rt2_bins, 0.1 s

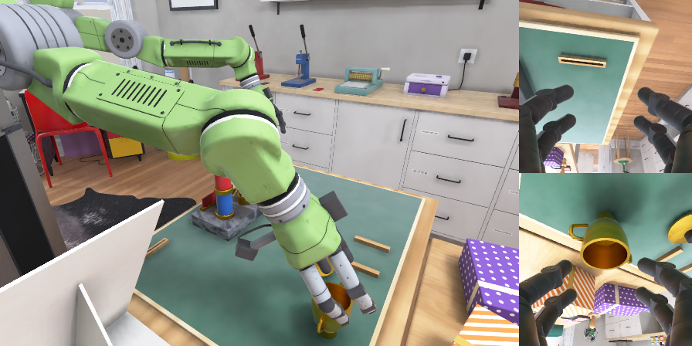R 737 -432 105, 53 2 -85, -3 100 0, 69, tips 18 -43 147, 18 42 146, -18 42 147, -18 -42 147. L 669 150 113, 38 -20 -90, 48 88 0, 68, tips 18 42 146, 18 -42 146, -18 -42 147, -18 42 146. Base. Camera 621 -734 424, 1 90 -45, 100 -2 -1

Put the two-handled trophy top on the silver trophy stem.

0 128 128 124 128 128 128 114 128 128 128 128 128 128 128 128 128 128 128 128 128 128 128 128 128 128 118 128 128 128 128 128 128 128 128 128 128 128 128 128 128 128
